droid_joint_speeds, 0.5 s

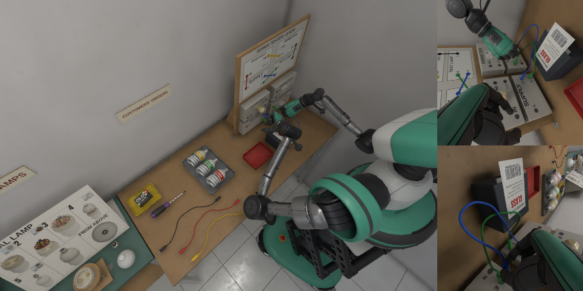R joints 40 13 -22 85 45 -76 -106, 618 -85 118, 73 -2 -68, -29 90 -33, 2, tips 16 34 124, 17 56 126, 6 45 63, -10 43 56, -22 42 51. L joints 35 34 -32 129 21 -85 -27, 501 136 231, 58 42 -70, -52 85 8, 14, tips 15 -26 124, 15 -68 125, 7 -43 74, -10 -40 66, -21 -39 60. Torso joints 291. Base. Camera 8 592 1053, 51 -21 -84, -44 -90 -4

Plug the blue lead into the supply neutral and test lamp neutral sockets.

[0.14, -0.01, -0.18, -0.55, 0.17, 0.39, -0.26, 1.00, -0.005, 0.002, -0.002, 0.000, 0.000, 0.000, 0.000, 0.000, 0.000, 0.000, 0.000, 0.000, 0.000, 0.000, 0.000, -0.01, 0.00, 0.01, -0.02, 0.01, 0.01, -0.02, 0.85, 0.000, 0.000, 0.000, 0.000, 0.000, 0.000, 0.000, 0.000, 0.000, 0.000, 0.000, 0.000, 0.000, 0.000, 0.000, 0.001, 0.000, 0.000, 0.000]
